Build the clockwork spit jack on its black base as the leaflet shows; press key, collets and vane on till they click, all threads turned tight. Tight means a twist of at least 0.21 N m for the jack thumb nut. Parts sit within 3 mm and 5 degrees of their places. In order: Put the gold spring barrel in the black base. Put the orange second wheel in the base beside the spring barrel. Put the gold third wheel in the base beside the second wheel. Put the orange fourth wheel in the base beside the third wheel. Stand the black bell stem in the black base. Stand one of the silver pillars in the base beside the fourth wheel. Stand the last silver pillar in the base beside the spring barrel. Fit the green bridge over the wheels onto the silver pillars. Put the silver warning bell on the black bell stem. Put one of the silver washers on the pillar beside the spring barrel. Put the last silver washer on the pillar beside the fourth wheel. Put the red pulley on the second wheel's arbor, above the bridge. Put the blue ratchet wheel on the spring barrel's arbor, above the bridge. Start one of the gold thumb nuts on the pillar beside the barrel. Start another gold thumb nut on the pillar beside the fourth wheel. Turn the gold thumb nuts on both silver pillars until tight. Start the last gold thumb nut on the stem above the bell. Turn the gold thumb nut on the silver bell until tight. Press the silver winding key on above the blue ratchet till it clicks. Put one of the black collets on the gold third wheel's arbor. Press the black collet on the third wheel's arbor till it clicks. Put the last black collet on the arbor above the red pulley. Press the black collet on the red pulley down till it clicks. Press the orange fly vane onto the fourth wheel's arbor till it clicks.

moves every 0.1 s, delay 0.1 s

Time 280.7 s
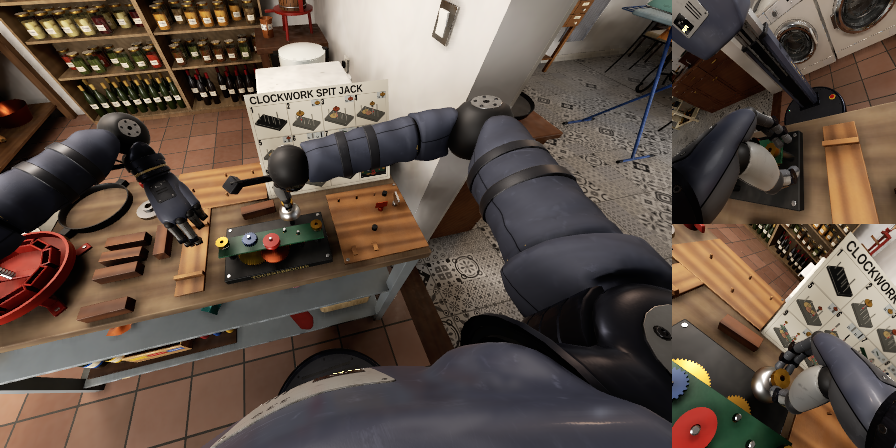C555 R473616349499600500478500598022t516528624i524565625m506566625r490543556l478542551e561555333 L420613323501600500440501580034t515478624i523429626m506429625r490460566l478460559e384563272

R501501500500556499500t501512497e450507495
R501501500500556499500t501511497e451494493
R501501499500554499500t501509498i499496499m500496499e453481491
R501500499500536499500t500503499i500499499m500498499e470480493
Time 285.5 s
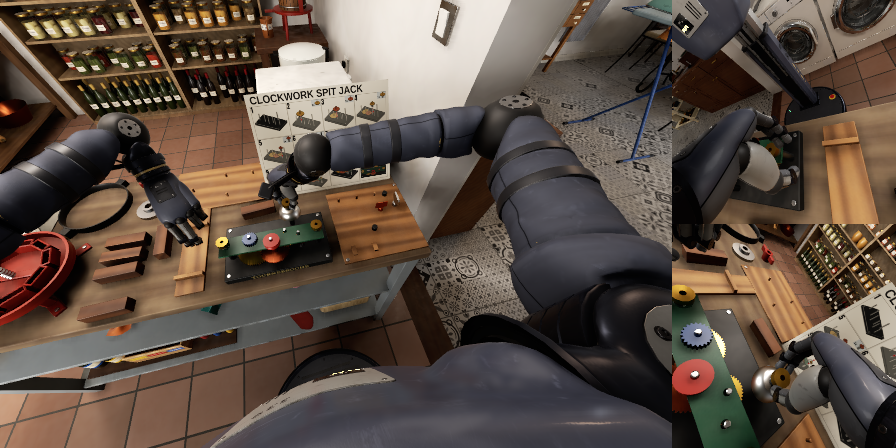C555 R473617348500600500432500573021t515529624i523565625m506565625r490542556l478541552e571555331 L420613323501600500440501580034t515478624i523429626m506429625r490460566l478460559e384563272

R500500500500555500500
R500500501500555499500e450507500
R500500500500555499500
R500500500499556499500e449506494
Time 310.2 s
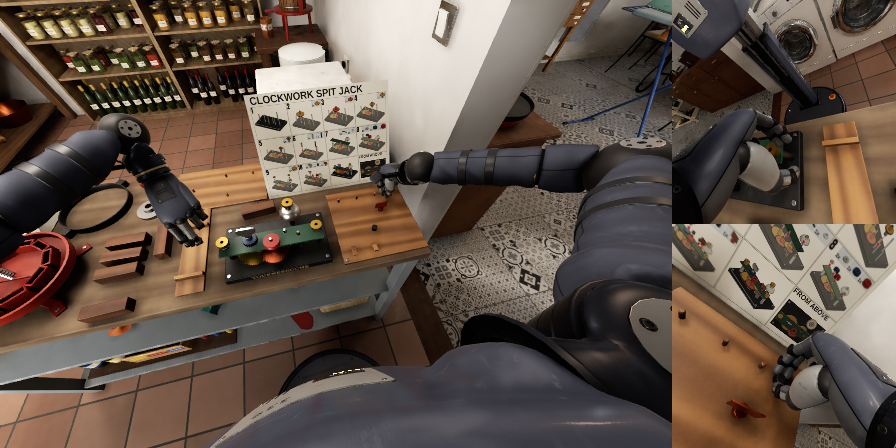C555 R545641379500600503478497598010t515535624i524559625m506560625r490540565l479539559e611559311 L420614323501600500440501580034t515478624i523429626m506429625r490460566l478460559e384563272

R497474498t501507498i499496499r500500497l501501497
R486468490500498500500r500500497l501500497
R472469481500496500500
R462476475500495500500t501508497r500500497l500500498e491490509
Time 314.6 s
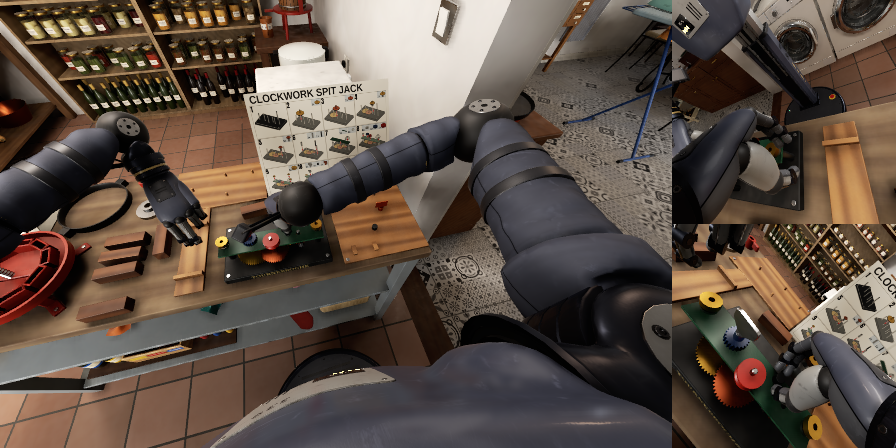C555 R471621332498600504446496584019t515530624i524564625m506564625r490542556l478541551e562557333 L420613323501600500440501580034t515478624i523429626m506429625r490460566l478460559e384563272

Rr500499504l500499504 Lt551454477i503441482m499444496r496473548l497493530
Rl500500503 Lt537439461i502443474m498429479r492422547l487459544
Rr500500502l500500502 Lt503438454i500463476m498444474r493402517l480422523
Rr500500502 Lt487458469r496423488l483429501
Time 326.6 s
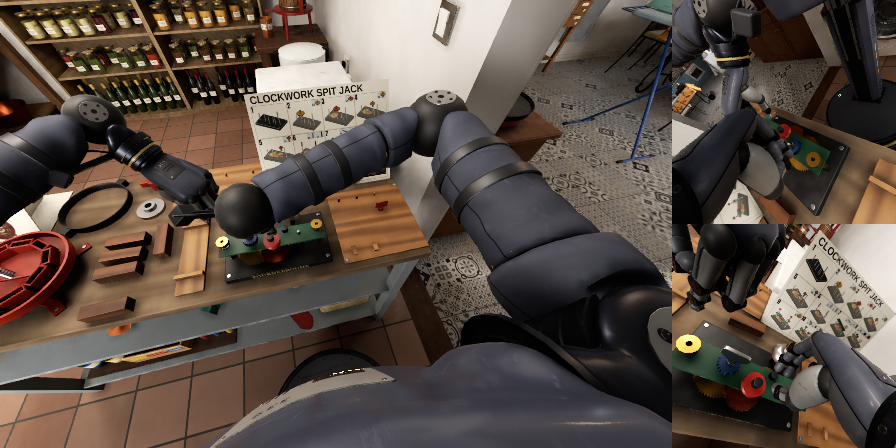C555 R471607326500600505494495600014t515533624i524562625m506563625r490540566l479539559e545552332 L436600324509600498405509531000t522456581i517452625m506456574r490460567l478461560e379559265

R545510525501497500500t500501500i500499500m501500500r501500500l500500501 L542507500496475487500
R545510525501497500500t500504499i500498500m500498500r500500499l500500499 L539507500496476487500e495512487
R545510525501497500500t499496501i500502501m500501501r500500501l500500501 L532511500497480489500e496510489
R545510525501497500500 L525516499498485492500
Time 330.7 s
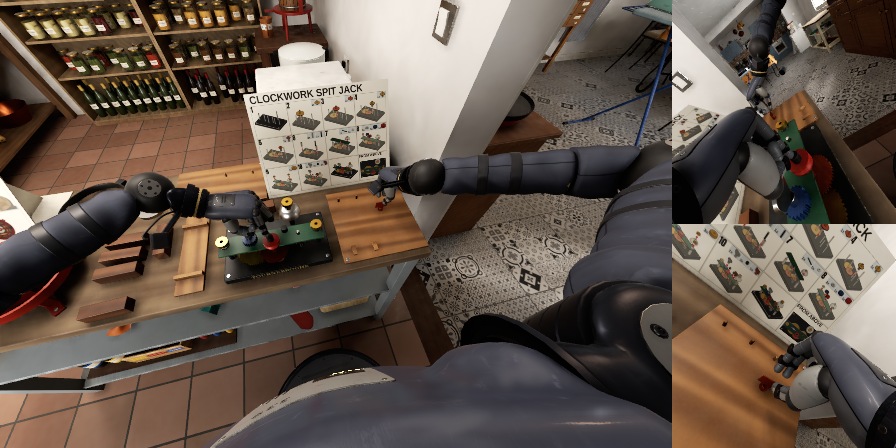C555 R540629363498600508477491597012t515533624i524561626m506561625r490540566l478539559e617555306 L463615323534594501408534480000t522456581i517453624m506456574r490460567l478461560e377572258

R500501500
R500505501500501500500
R499510501501502501500
R499514501
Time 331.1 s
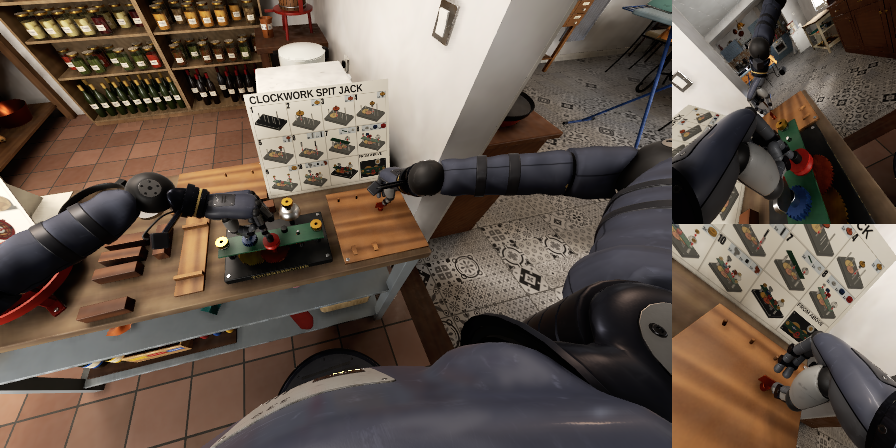C555 R540631363498600509478491597012t515533624i524561626m506561625r490540566l478539559e616556306 L463615324534594501408534480000t522456581i517453624m506456574r490460567l478461560e377572258

R500514500t500503500i500495500m500496500
R501510500t500504500i500494500m500495500
R500506500i500494499m500495500
R500503500t500504500i500493499m500495500
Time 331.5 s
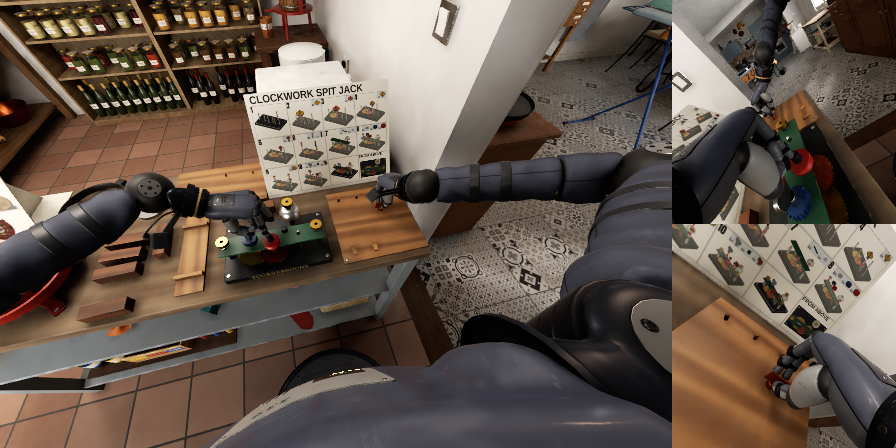C555 R540636364498600509479490597004t515537624i524556626m506557625r490540566l478539559e615558307 L463615323534594501408534480000t522456581i517453624m506456574r490460567l478461560e377572258

R500502500t500503500i500495500m500495500
Rt500503500m500495500
Rt501507498i499497499m500497498
Rt503523489i497489494m499490493r500501498l501501498
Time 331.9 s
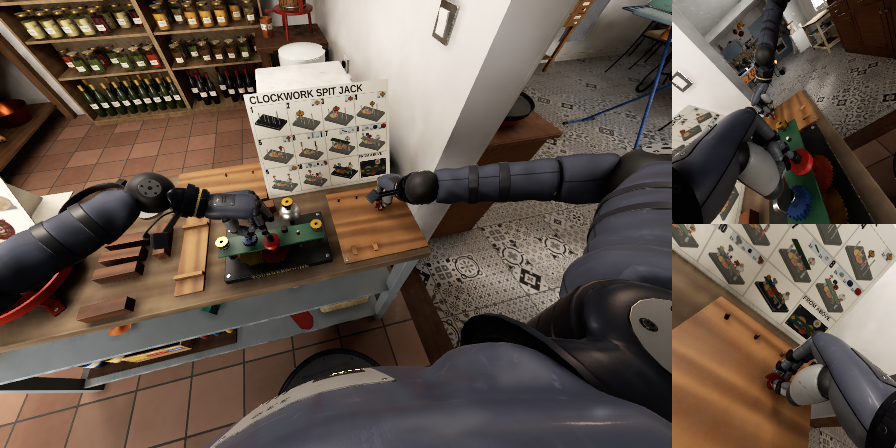C555 R540636364498600509479490597000t515538624i524552626m506553626r490540566l478539559e615559307 L463615324534594501408534480000t522456581i517453624m506456574r490460567l478461560e377572258

Rt506537479i495482490m498484489r500500497
R500498500t506540475i495480488m498481488l501500497 L500498500e499495501
R500487499i494479489r500500497l500500498 L499487500
R497475498m497481488r500500497l500500498e504487498 L496476501500500501500
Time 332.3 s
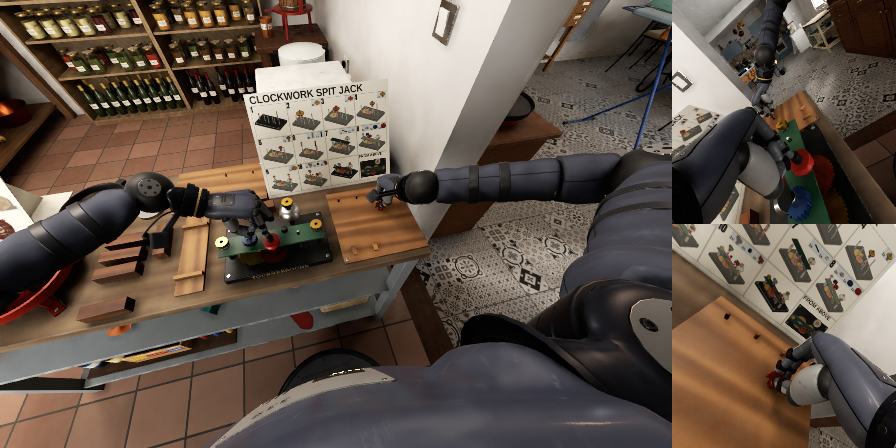C555 R540636363498600509479491597000t515542623i523552625m507552624r490540563l479539557e615558307 L463614323535594501408534480000t522456581i517453624m506456574r490460567l478461560e377572258

R487467492t506538477l500500498 L488471503500500508500
R475466485r500500497l501501498 L480472506499499515500
R465472480 L474478508499499521500
R459480477499500499500r500501497l500501498 L472485509499499524500
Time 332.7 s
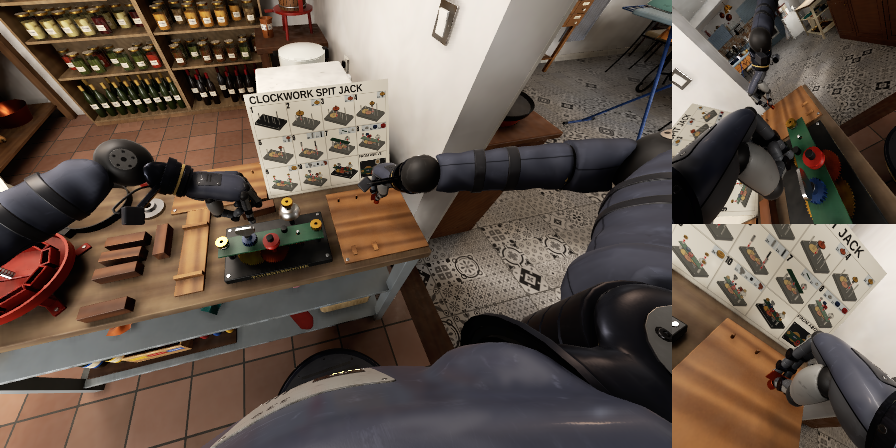C555 R532622359498600510479490597000t515542623i524551625m507552624r490540560l479540554e615554308 L456603326520598501404520479000t522456581i517453624m506456574r490460567l478461560e375563260

R457484475e468494527 L477496508499500517500
R457483475e464492527 L485506505499500507500
R456483474i494479488r500501498l500501498 L493508501500500502500
R456483474500499500500 L497504500
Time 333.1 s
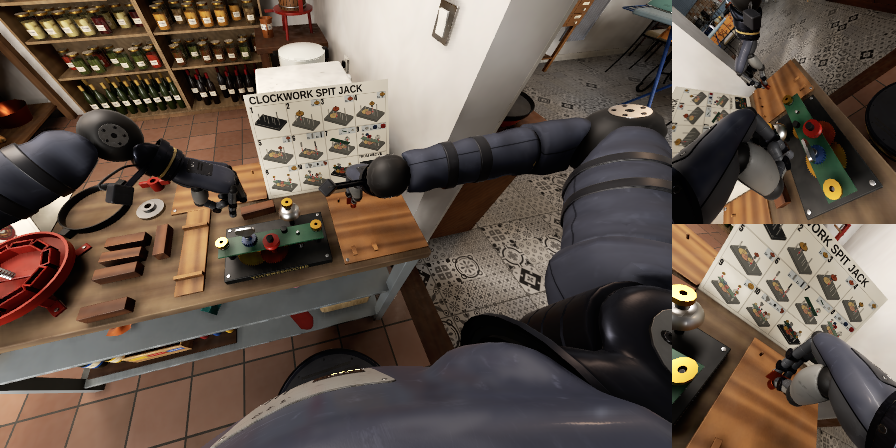C555 R514615349498600509479491597000t515542623i524552625m507552624r490541558l479541553e601552319 L447602328500600500402500479000t522456581i517453624m506456574r490460567l478461560e376555262

R457482475 L500500500
R458483475r499501499e451491519
R457484475
R458486475
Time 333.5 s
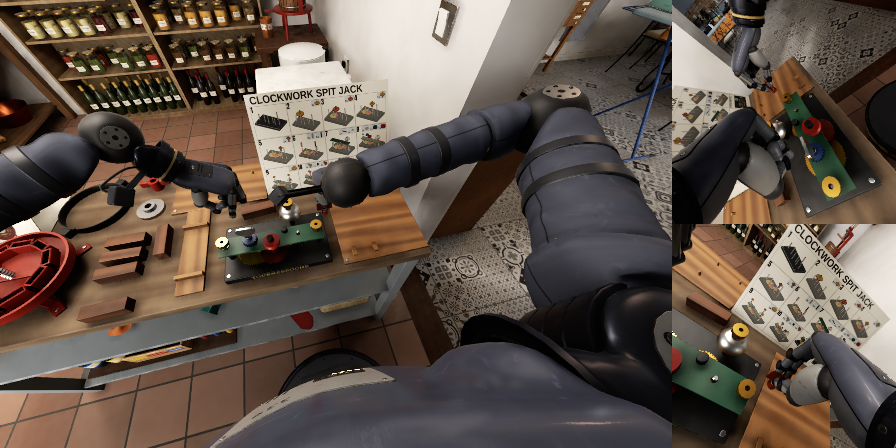C555 R495608338498600509478491597000t515542623i524551625m507552624r490542556l478542551e582550329 L446603328499600500402499479000t522456581i517453624m506456574r490460567l478461560e376556262

R464501478
R472516483e462509505
R485524491
R496523497
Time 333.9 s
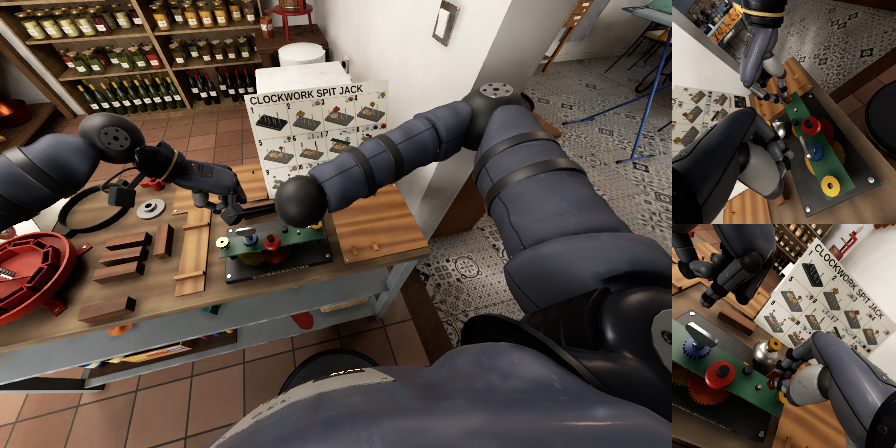C555 R481610330498600509478491597000t515542623i524551625m507552624r490542556l478542551e562551333 L447603328500600500402500479000t522456581i517453624m506456574r490460567l478461560e377556263

R501515500
hold
R500500500
hold
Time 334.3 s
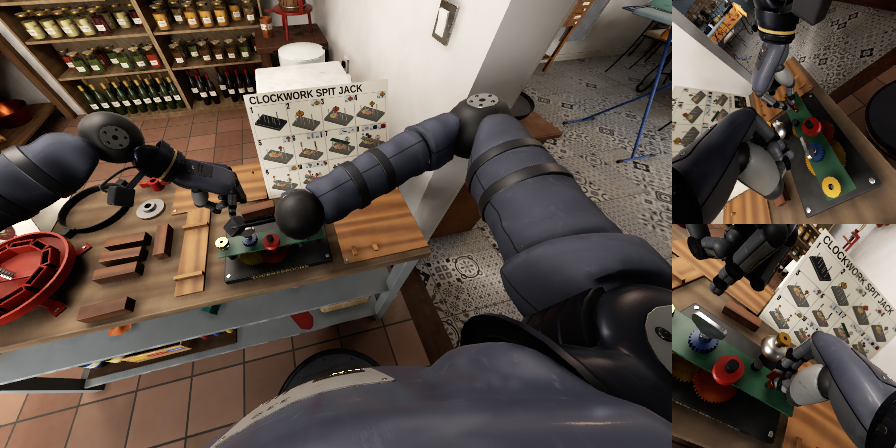C555 R480615330498600509478491597000t515542623i524551625m507552624r490542556l478542551e560555333 L446603328500600500402500479000t522456581i517453624m506456574r490460567l478461560e376556262

R500499500501500500500
R500500500504502501500
R499501499507504503500
R499502498506504502500
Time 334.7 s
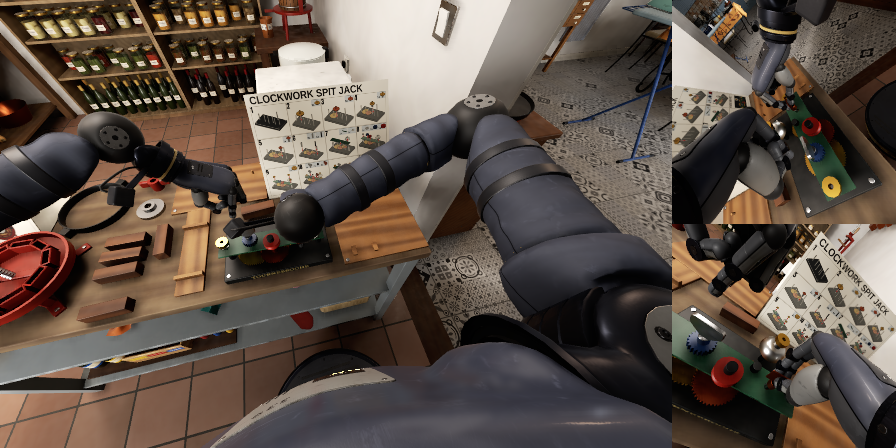C555 R480615330497599513480487597000t515542623i524551625m507552624r490542556l478542551e559555333 L446603328500600500402500479000t522456581i517453624m506456574r490460567l478461560e376556262

R500503499
R500504500
R500504500
R500503500
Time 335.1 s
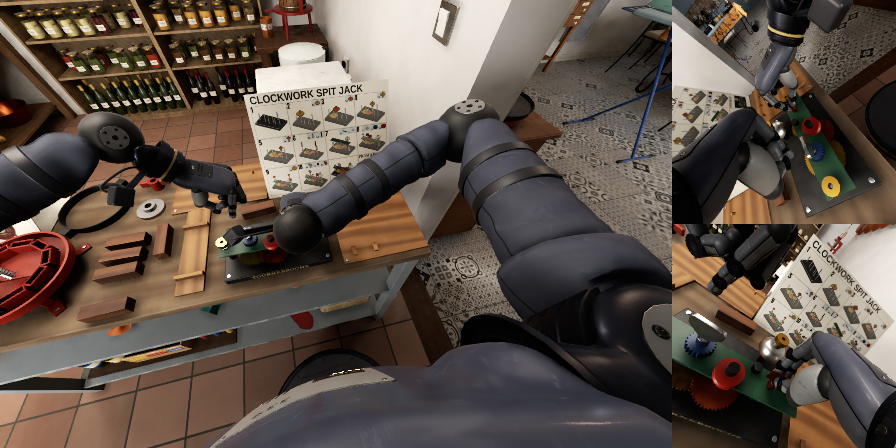C555 R480616330497599517483483597000t515542623i524551625m507552624r490542556l478542551e557557333 L446603328500600500402500479000t522456581i517453624m506456574r490460567l478461560e376556262

hold
R500500500
hold
hold
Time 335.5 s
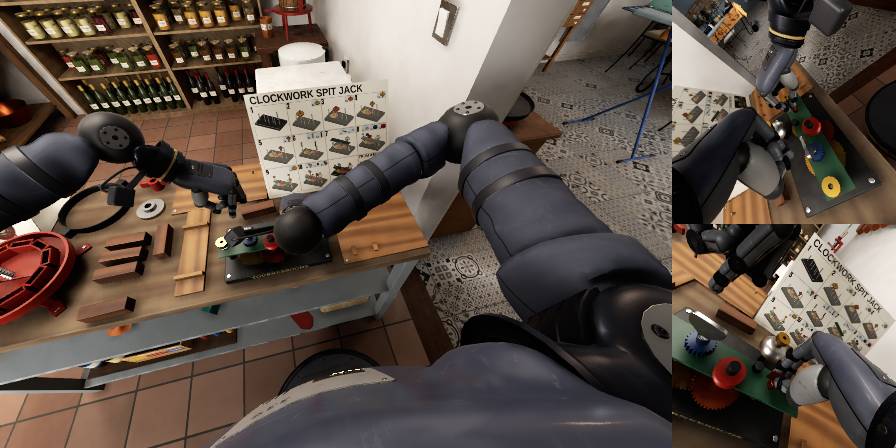C555 R480617330497599517483483597000t515542623i524551625m507552624r490542556l478542551e557557333 L446603328500600500402500479000t522456581i517453624m506456574r490460567l478461560e376556262

R500501500
R500503500
R500504500
R500504500
hold
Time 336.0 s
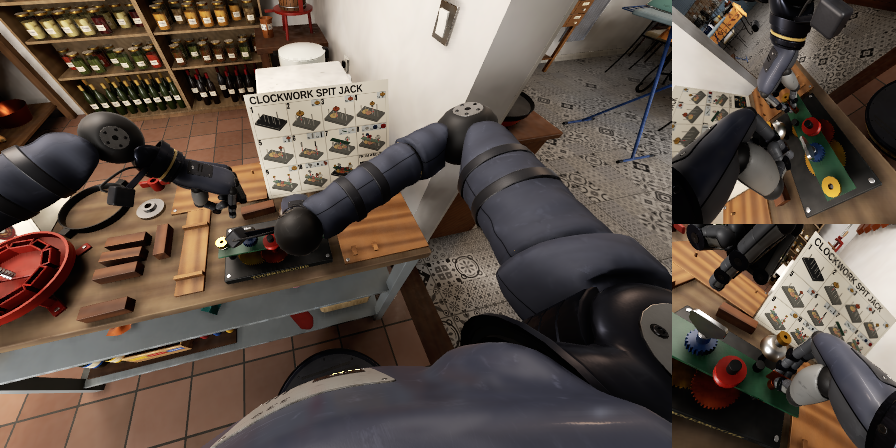C555 R480618330497599517483483597000t515542623i524551625m507552624r490542556l478542551e557558333 L446603328500600500402500479000t522456581i517453624m506456574r490460567l478461560e376556262

hold
R500504500
R500507500
R500509500
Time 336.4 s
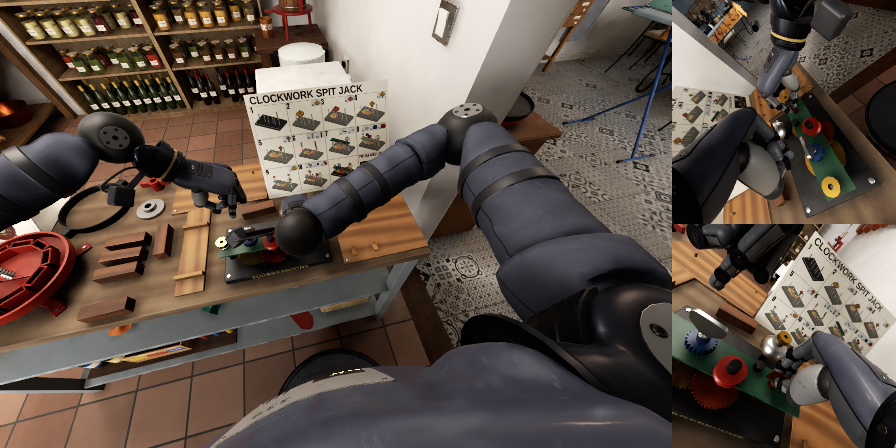C555 R480618330496598517483483597000t515542623i524551625m507552624r490542556l478542551e557558333 L446603328500600500402500479000t522456581i517453624m506456574r490460567l478461560e376556263

R500511500t507537477i494478488r500501500e498502500
R500513500
R500514500t507538476i495480489
hold
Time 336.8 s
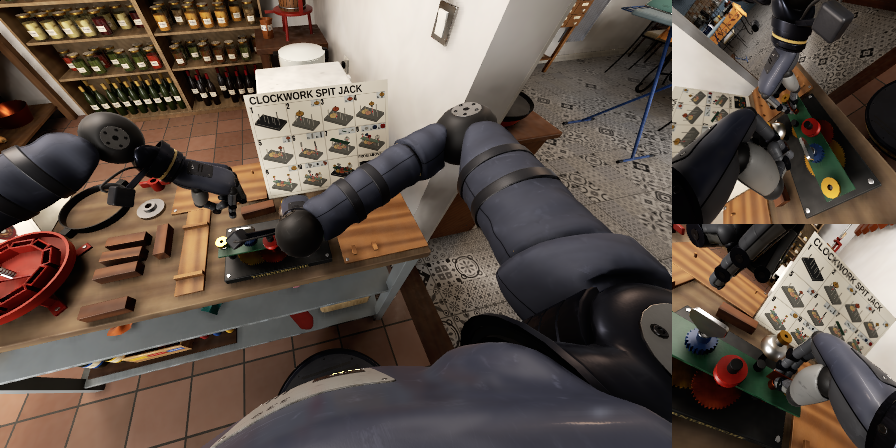C555 R479619331496598518483482597000t515542623i524551625m507552624r490543556l478542551e556558333 L446602329499600500402500479000t522456581i517453624m506456574r490460567l478461560e376556263

hold
R500510501
R500507501
R500503501
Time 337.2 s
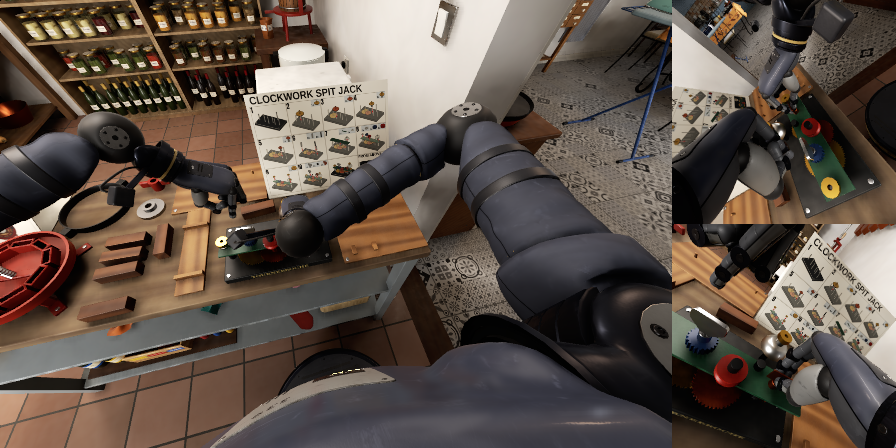C555 R480618330496598518483482597000t514542622i523552625m507553624r490543556l478542551e556558333 L446602329499600500402500479000t522456581i517453624m506456574r490460567l478461560e376556263

R500500501t505529484i497484492m498485491
R500500501t501511496i499494498m499494498
R500499500t500499500i501501500m500501500
R500499500t500498500i502502500m500502500
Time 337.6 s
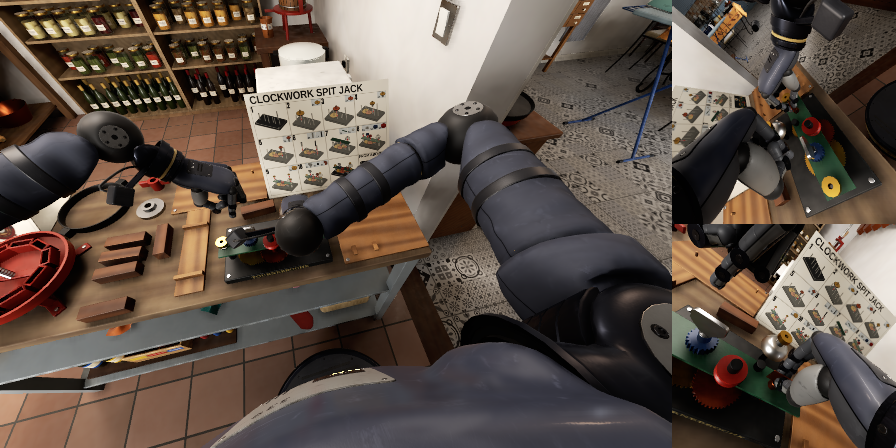C555 R480618330496599517483483597000t514541623i521553625m506553625r490543556l478542551e557558333 L446602328500600500402500479000t522456581i517453624m506456574r490460567l478461560e376556263

Rt500498499i501503499m500503499
Rt500497500i500504500m500504500
Rt501495500i501506500m500505500r500498503l501498502
R500498500t501495502i501505501m500504501r500497504l501498505 L498499499
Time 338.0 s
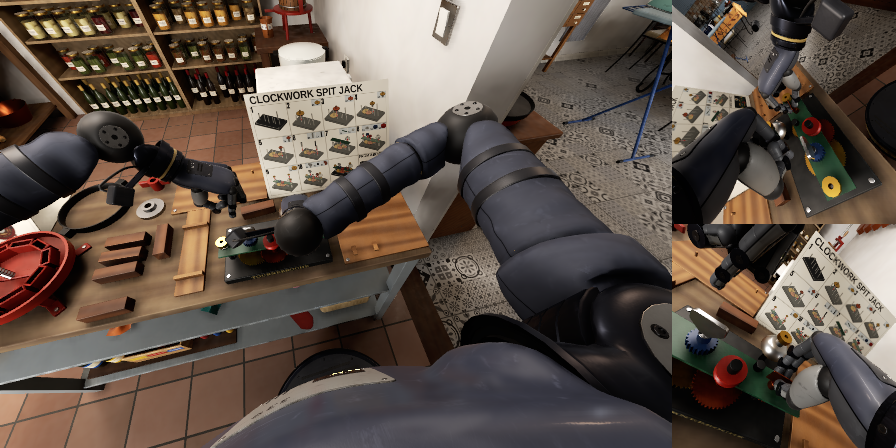C555 R480618330497599517483483597004t514538623i523556625m507557625r490543556l478542551e557557333 L446602328500600500402500479000t522456581i517453624m506456574r490460567l478461560e376556262

R501487501r500499505l500499504 L491495498
R504475503t500494501i501506500m500506500r500499503l500499503 L480492495e493493488
R515475514t500487500i500513500m500513500r500500502e524480500 L465496492
R527481526t500482500i500518500m500518500r500500502l500500502e542483498 L454501489
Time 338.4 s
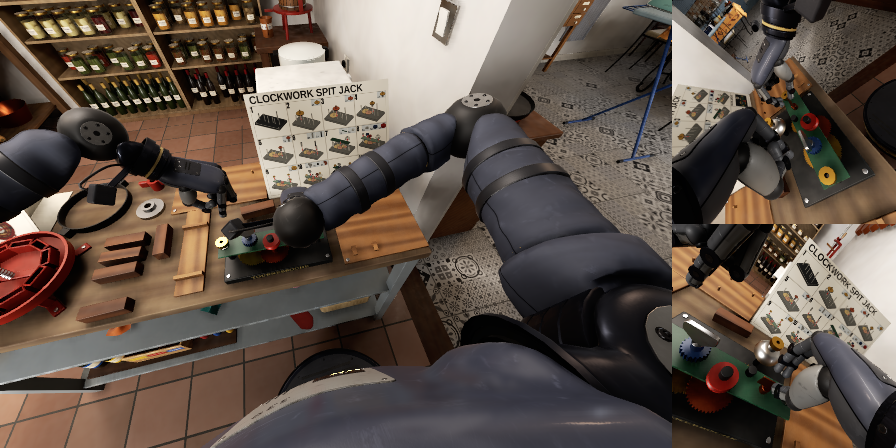C555 R481611331496599517483483597016t515531624i524562625m507562625r490541561l478540556e558555333 L440600327500600500402500479000t522456581i517453624m506456574r490460567l478461560e375554260

R536491534t500485500r500500502l500500502e553490493 L450505488
R539499537m500508500r500500502e553493489 L453505489
R540502538r500500502l501500502 L462504491
R538502536r500500502 L472502493
